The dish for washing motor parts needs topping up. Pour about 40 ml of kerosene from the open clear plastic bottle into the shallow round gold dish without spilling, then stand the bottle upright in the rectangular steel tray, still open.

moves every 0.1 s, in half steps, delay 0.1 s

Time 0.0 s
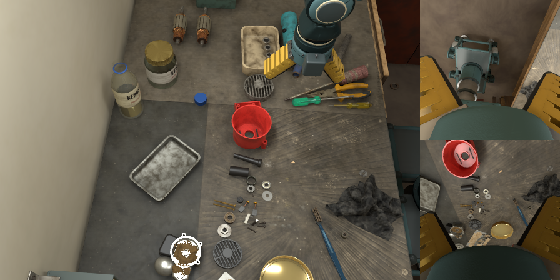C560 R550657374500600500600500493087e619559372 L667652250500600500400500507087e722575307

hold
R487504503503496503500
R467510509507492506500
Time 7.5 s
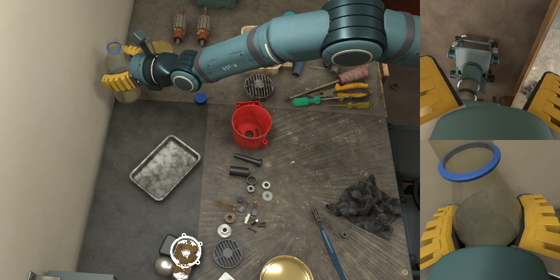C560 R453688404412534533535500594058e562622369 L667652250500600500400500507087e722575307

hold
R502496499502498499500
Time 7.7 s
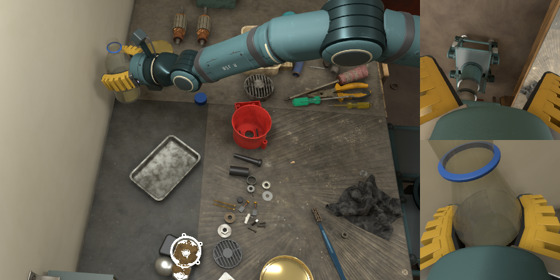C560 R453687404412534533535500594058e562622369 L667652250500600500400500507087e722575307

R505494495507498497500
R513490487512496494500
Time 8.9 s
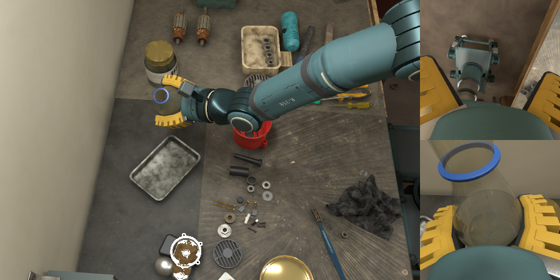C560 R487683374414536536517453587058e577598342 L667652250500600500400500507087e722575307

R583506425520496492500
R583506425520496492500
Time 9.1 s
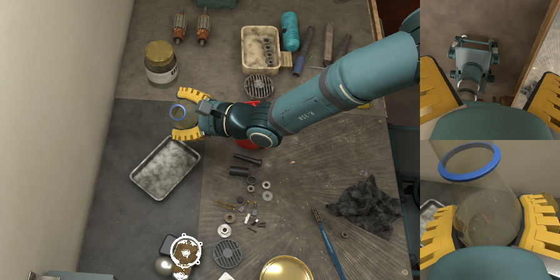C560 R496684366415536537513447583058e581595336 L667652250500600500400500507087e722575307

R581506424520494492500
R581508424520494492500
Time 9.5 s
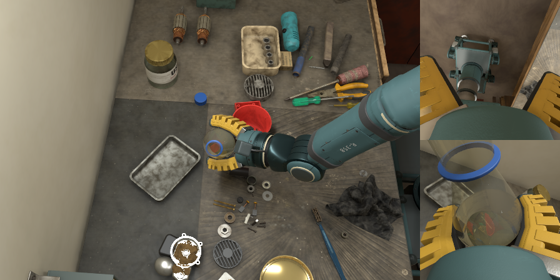C560 R513685350415535539507434575058e590591327 L667652250500600500400500507087e722575307

R581518424522494493500
R578524428522494493500
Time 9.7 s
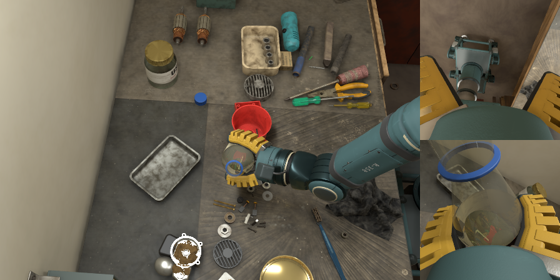C560 R522687342414534539503428569058e594592320 L667652250500600500400500507087e722574307

R578534430524494493500
R576542431526494494500
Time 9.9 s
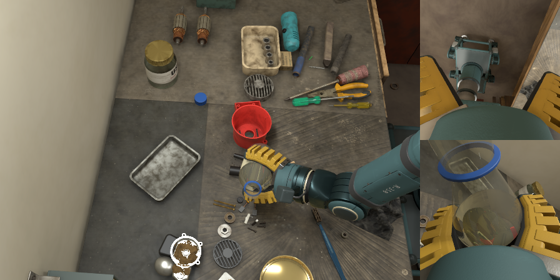C560 R531691335414533540500422563058e598594313 L667652250500600500400500507087e722574307

R570548436528492494500
R560554444528492494500
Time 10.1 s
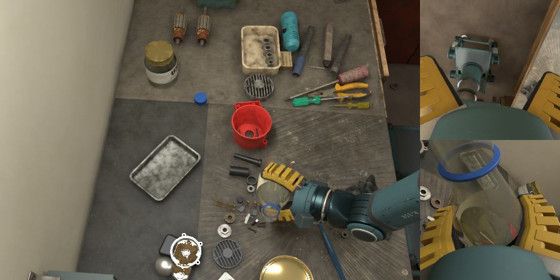C560 R538696328414530541496416554058e602599306 L667652250500600500400500507087e722574307

R550558454528492494500
R536554467528492494500
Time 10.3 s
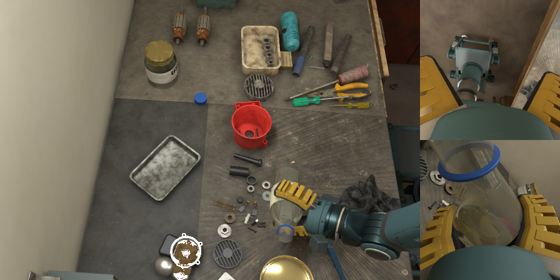C560 R544702322413527541493411545058e605607299 L667652250500600500400500507087e722574307

R523544479528492494500
R515534489524492495500
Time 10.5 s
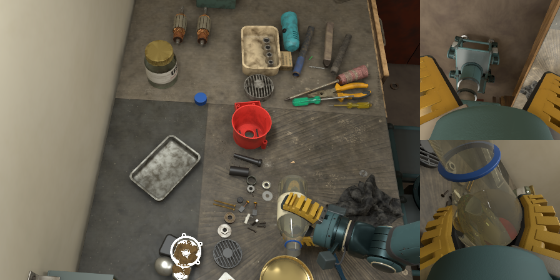C560 R547707320412525542490407535058e607613295 L667652250500600500400500507087e722574307

R507522496519494496500
R500512498515496497500
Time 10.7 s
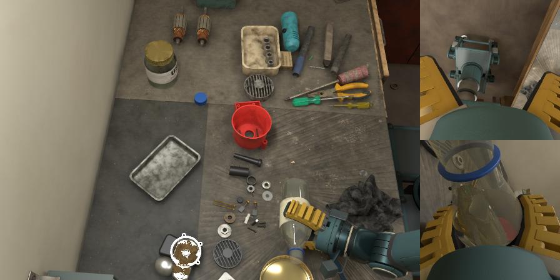C560 R548710319412523541488405527058e608616293 L667652250500600500400500507087e722574307

R500506500511496498500
R500502502509498498500
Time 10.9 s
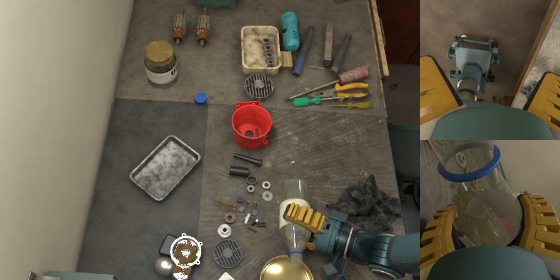C560 R548711319411521541487404523058e609618292 L667652250500600500400500507087e722574307

hold
hold
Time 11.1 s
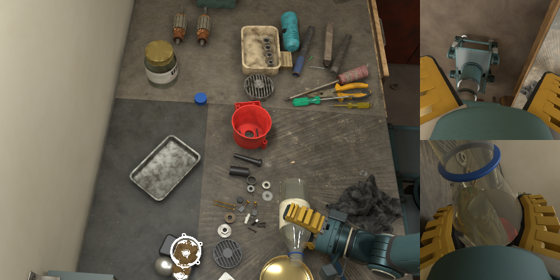C560 R548711319411521541487403521058e609618292 L667652250500600500400500507087e722574307

hold
hold
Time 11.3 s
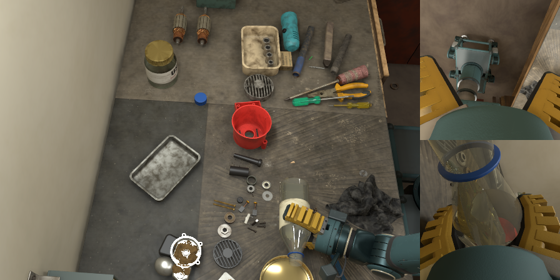C560 R548711319411521541487403521058e609618292 L667652250500600500400500507087e722574307

hold
hold
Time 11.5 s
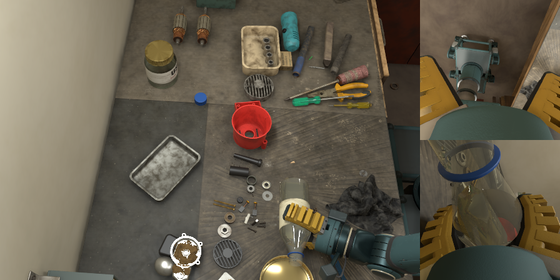C560 R548711319411521541487403522058e609618292 L667652250500600500400500507087e722574307

hold
hold
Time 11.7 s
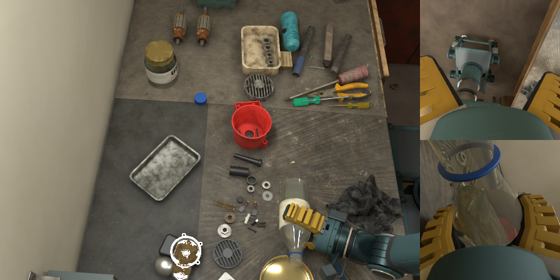C560 R548711319411521541487403522058e609618292 L667652250500600500400500507087e722574307

hold
R500500500502500500500
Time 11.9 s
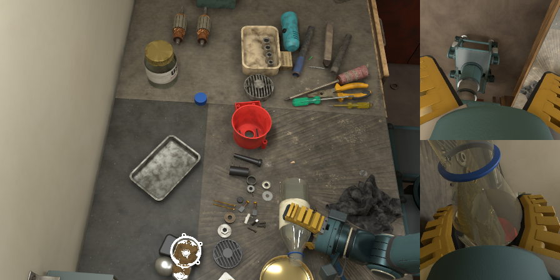C560 R548711319411521541487403522058e609618292 L667652250500600500400500507087e722574307

hold
R500498500504500499500
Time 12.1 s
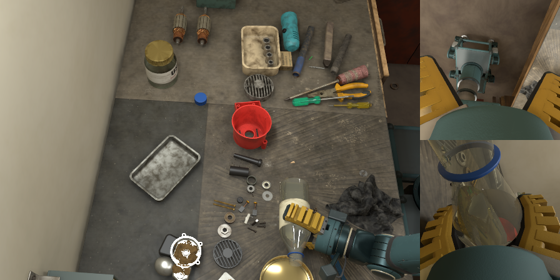C560 R548711319411521541487403521058e609618292 L667652250500600500400500507087e722574307

R500498500504500499500
R498498501506500499500
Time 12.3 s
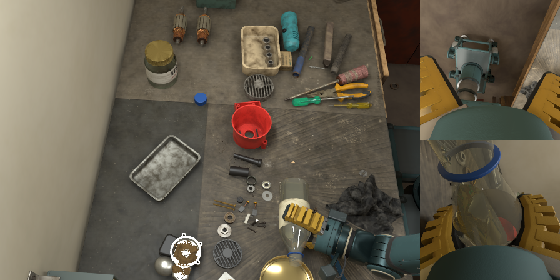C560 R548711319411520542487403519058e609618292 L667652250500600500400500507087e722574307

R498498501511500498500
R498498501511500498500
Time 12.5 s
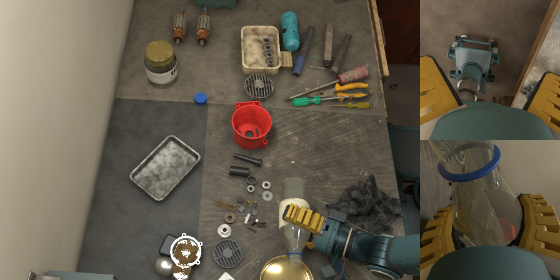C560 R547710320412519542486402516058e609619292 L667652250500600500400500507087e722574307

R498498501511500498500
R498500501511500498500
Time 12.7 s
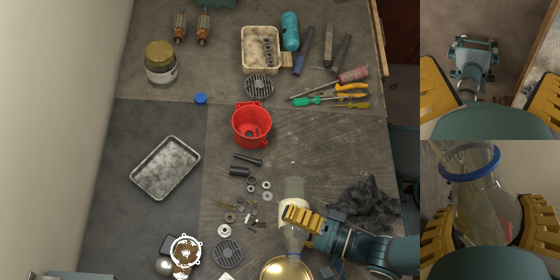C560 R547710320412518543486402512058e609619291 L667652250500600500400500507087e722574307

R498500501511500498500
R500500502508498500500
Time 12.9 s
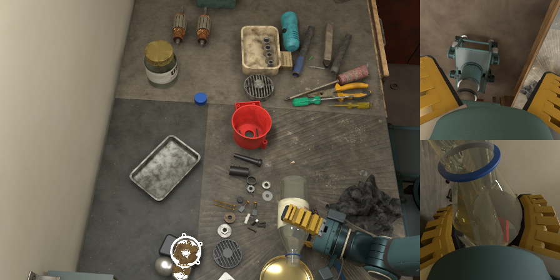C560 R547710320412517544485401508058e609620291 L667652250500600500400500507087e722574307

R500498500506500499500
R500498500504500499500
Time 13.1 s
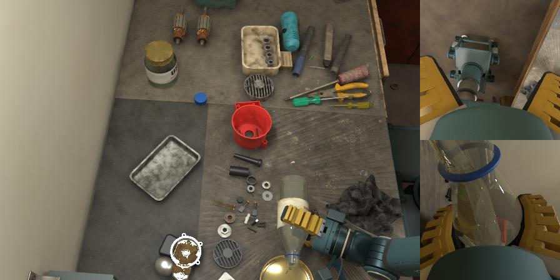C560 R547710320412516544485401506058e609621291 L667652250500600500400500507087e722574307

hold
hold
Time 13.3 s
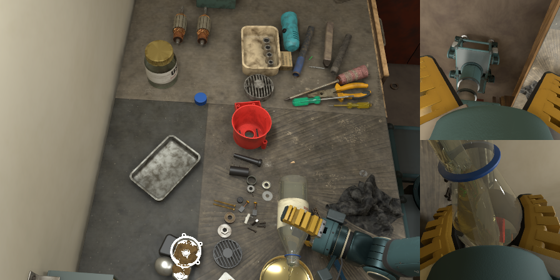C560 R547710320412516544485401505058e609621291 L667652250500600500400500507087e722574307

hold
hold
